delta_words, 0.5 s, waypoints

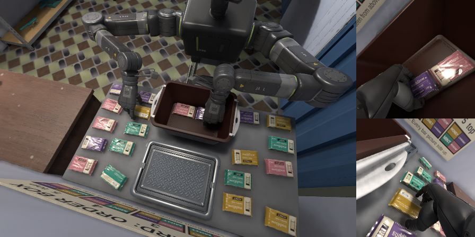R -214 642 347, 0 100 0, -27 0 -96, 46, tips 15 5 124, 15 88 126, 6 43 74, -10 41 65, -21 39 59. L 108 634 310, 9 94 33, 26 -34 90, 34, tips 14 -13 125, 14 -80 125, 6 -45 62, -10 -43 56, -22 -42 51. Base. Camera 666, -3 90 42, 100 4 0

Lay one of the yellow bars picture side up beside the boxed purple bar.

R down 1 near 2 close 1t500501500i500500500m500500500r500500500l500500500 L right 0 tipaway 0 close 15t502477496i503524496m500500500r500501500l501501500 B500500500
